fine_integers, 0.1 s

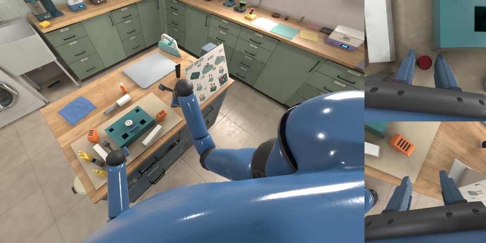R 589 -169 1106, 49 5 -87, 78 -46 42, 52. L 475 212 917, 48 14 -87, 28 -96 0, 37. Base. Camera 95 -25 1710, 49 -19 -85, -36 -93 0
58931,-16912,110566,24185,14844,6812,5177,47471,21174,91691,-29361,-4155,-7851,3675,0,0,0

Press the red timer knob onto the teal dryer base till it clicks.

58888,-16909,110591,24182,14842,6818,5177,47453,21235,91332,-29366,-4149,-7854,3675,1,-10,0
